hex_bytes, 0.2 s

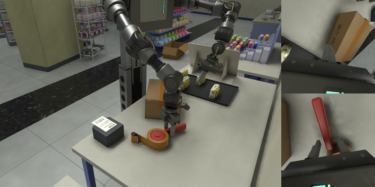R 151 677 802, 0 100 0, 42 -1 -91, 50. L 359 516 1078, -42 90 -9, -91 -42 -2, 0. Base. Camera 1494, 0 49 87, 100 0 0

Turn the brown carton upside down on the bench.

8048015DE8008008008BD800800800800800800FD9800800800
